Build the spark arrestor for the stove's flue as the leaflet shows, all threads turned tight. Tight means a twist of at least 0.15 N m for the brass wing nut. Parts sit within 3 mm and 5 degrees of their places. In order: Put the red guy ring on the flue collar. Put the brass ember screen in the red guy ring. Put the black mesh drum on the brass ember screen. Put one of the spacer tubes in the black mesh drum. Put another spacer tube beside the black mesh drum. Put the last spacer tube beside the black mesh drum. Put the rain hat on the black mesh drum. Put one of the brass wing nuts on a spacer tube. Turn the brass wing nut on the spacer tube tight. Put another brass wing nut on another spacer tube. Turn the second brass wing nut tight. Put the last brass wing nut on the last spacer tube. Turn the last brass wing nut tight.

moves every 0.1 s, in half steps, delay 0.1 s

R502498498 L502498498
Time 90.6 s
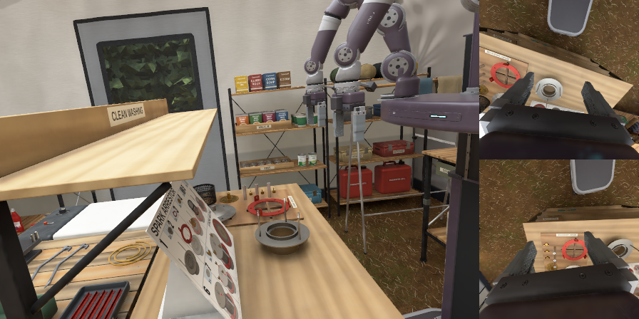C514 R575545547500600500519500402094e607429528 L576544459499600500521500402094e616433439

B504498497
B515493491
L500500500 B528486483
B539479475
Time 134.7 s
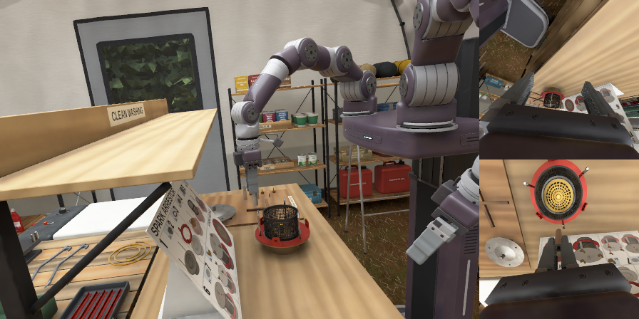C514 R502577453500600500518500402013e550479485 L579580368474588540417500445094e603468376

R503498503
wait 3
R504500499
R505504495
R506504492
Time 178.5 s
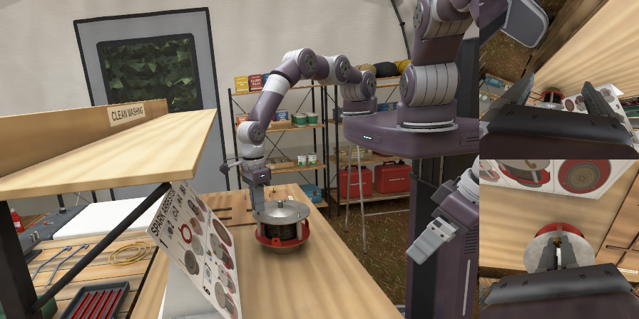C514 R505590450500600499463500593013e548487481 L579580368474588540417500445094e602468376

R506506507
R502506508
R500506506
R497506505
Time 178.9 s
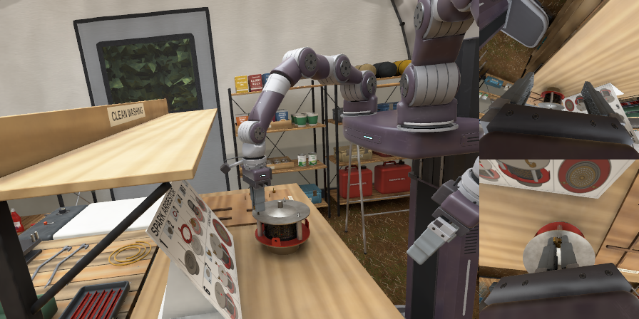C514 R505590450500600499463501593013e548487481 L580580368474588540417500445094e602468376

R496506501
R498506499
R501504498
R503504497
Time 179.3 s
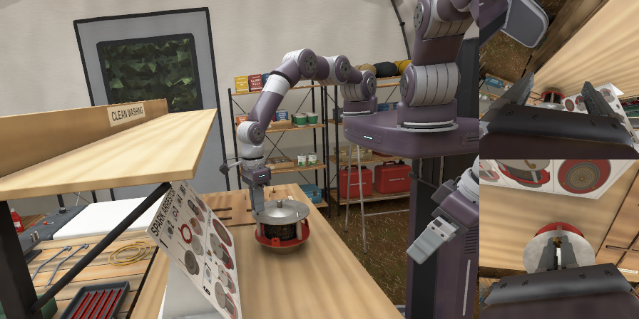C514 R505590450500600500463500593013e548488481 L580580368474588540417500445094e602468376

R506506498
R507506502
R507506504
R508506506
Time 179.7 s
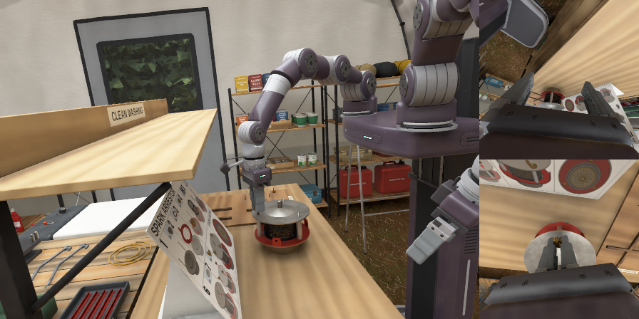C514 R505590450499600499463500593013e548487480 L579580368474588540417500445094e602468376

R506506507
R503506505
hold
hold
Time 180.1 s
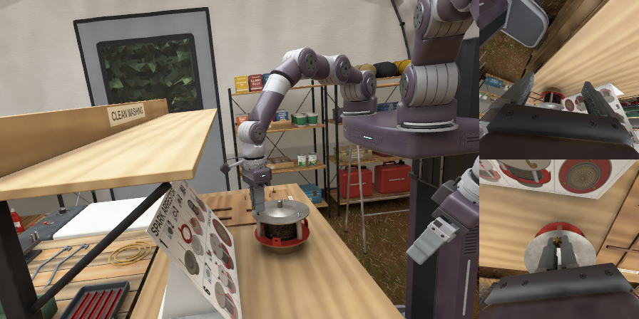C514 R505590450499600499463501593013e548487481 L580580368474588540417500445094e602468376

hold
R503510503
R503516505
R503520505
R501498502
R501498504
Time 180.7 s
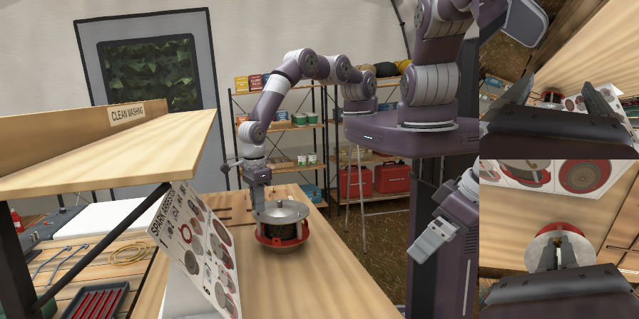C514 R505590450499600499463501593013e548487481 L580580368473588540417500445094e602468376

hold
hold
hold
hold
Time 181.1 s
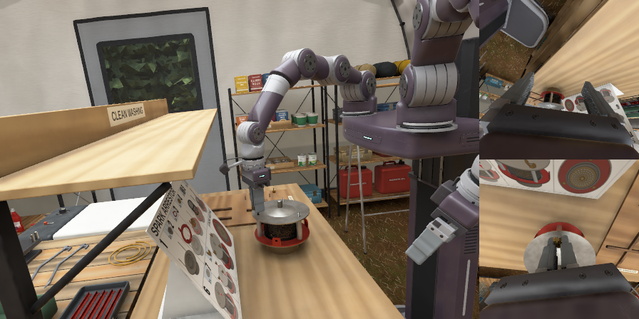C514 R505591450500600500463500593013e548487481 L579580368474588540417500445094e602468376

R502498501
R503502503
R503504503
hold
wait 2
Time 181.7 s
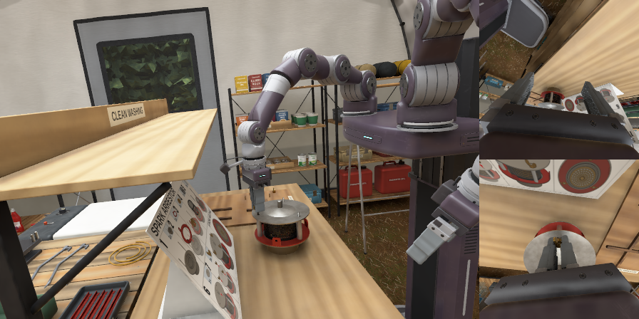C514 R505590450500600499463500593013e548487481 L580580368474588540417500445094e602468376

hold
hold
R504504501
R502504501
R501504504
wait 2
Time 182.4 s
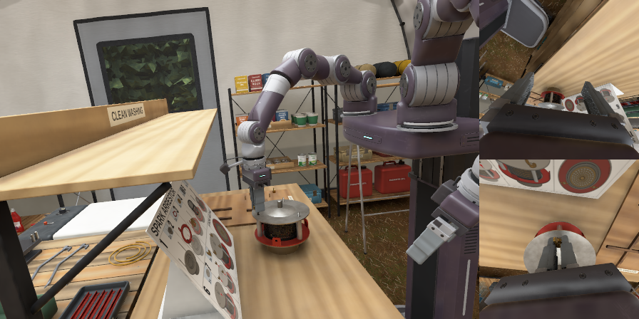C514 R505590450500600499463501593013e548487481 L580580368474588540417500445094e602468376

R502504506
R502502508
R504504507
R505502505
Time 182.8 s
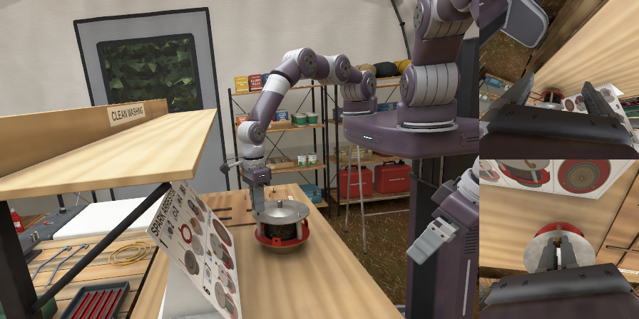C514 R505591450499600499463501593013e548487481 L579580368474588540417500445094e602468376

R505504503
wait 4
R505504503
R508504500
hold
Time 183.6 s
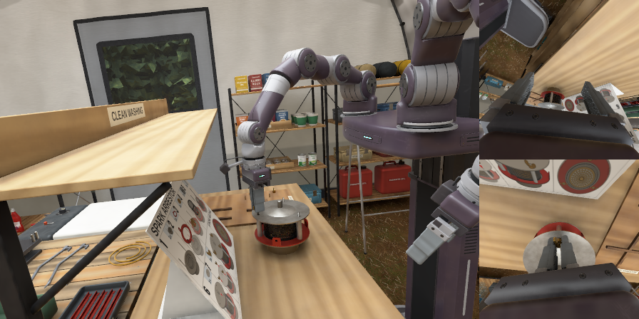C514 R505591450499600499463500593013e548487481 L580580368474588540417500445094e602468376

R508504498
R508504498
hold
hold
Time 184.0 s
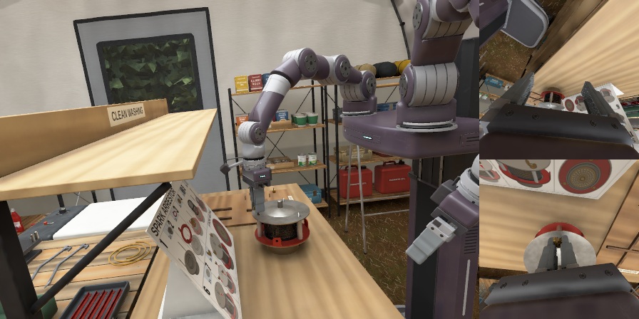C514 R505591450499600500463500593013e548487480 L579580368474588540417500445094e602468376

R504502501
R503504503
R501504504
R500502506
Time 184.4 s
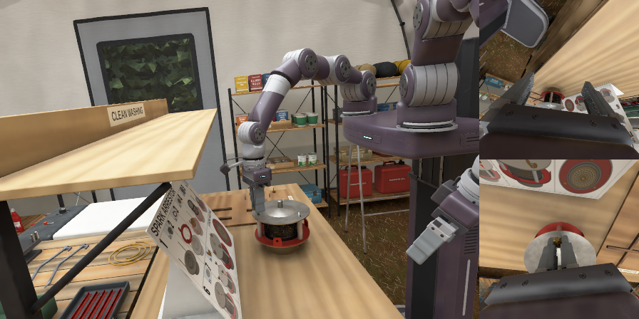C514 R505591450500600499463500593013e548488480 L580580368474588540417500445094e603468376

R503500503
R504500501
R504502501
R502504501
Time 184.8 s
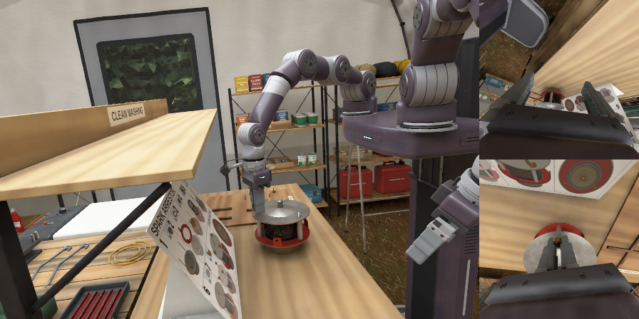C514 R505592450500600499463500593013e548488480 L579580368474588540417500445094e603468376

R502504501
R502502501
R503502503
R503504503
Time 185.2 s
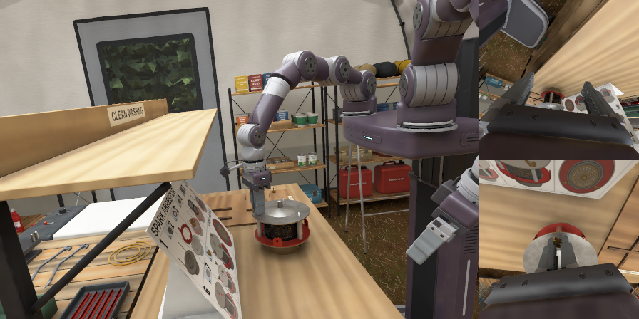C514 R505593450500600499463500593013e547489480 L579580368474588540417500445094e603468376

hold
R503504503500500500500
R503506503
R503506503499500498500
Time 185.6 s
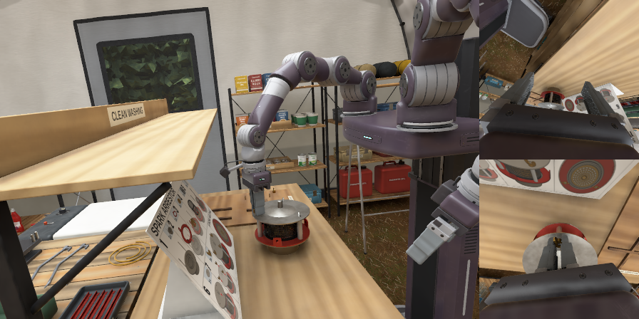C514 R505593450500600499463501593013e547490480 L580580368474588540417500445094e603468376

hold
hold
R503504503501500498500
R501498502500500500500
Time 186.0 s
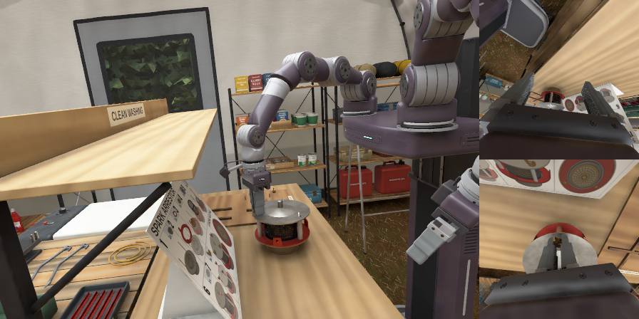C514 R505593450501600499463501593013e547490480 L580580368474588540417500445094e602468376

hold
hold
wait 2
R501498502498508501500
R501498502498550501500
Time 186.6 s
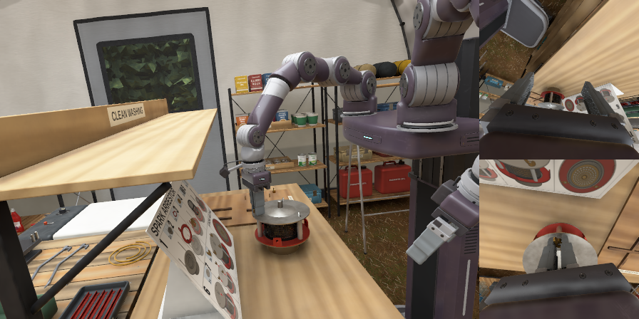C514 R505593450501600499464501593013e547490480 L580580368474588540417500445094e602468376

R501498502500594500500
R501498502500614500500
R501498502501620502500
R501498502500620500500
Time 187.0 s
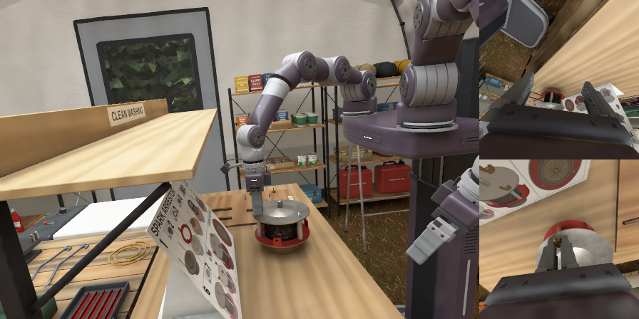C514 R505593450500600499520501598013e547490480 L580580368474588540417500445094e602468376

R501498502500618500500
R501498504501620502500
R503498503500620500500
R503500503500620500500
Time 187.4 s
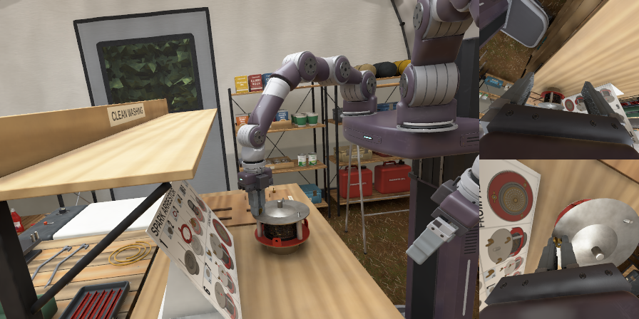C514 R504593450499600500594501535013e548490480 L579580368474588540417500445094e602468376

R503500503500620500500
R503500503498620501500
R505500503500620500500
R505500503500618500500
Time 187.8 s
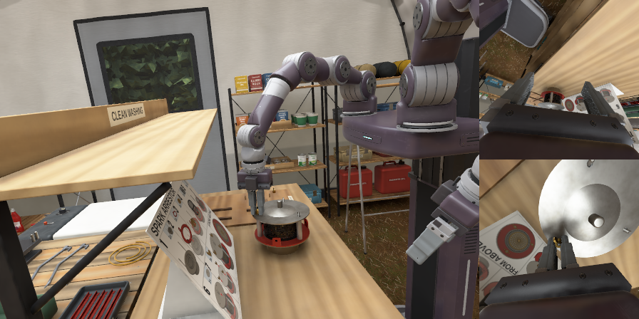C514 R504593450499600501585501448013e548490480 L579580368474588540417500445094e603468376

R505500503500618500500
R505500503500620500500
R505500503500620500500
R507500502500620500500
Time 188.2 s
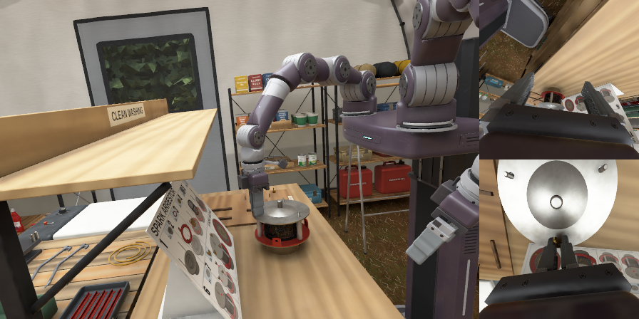C514 R504593450500600501513501401013e548491480 L579580368474588540417500445094e603468376

R507500502498620501500
R505500503500618500500
R505500503500620500500
R505500503498620501500
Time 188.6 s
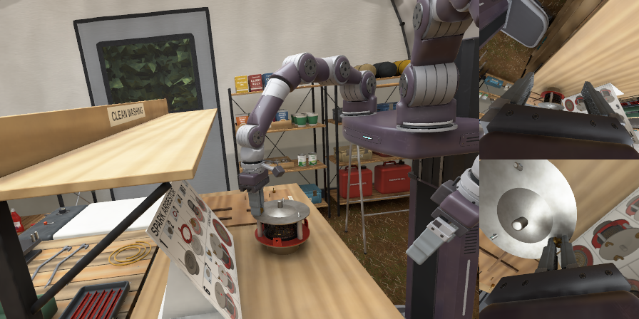C514 R504593450501600501430501428013e547491480 L579580368474588540417500445094e603468376

R505500503500620500500
R504500501500620500500
R504500501498620501500
R502500501498620501500
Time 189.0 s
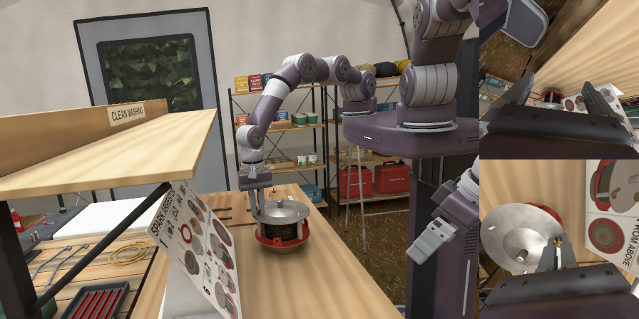C514 R504593450501600500401501510013e547491480 L580580368474588540417500445094e603468376

R502500501500610500500
R502500501500568500500
R502500501498524501529
R502500501500500500500
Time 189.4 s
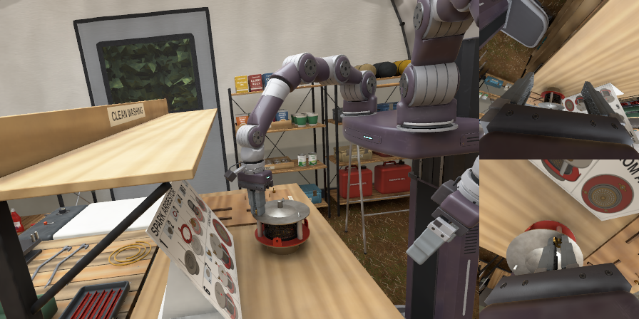C514 R505593450501600500425501567013e547491481 L580580368474588540417500445094e603468376

R502500501500484500500
R501496502500444500500
R501496502500404500500
R502498501500384500500
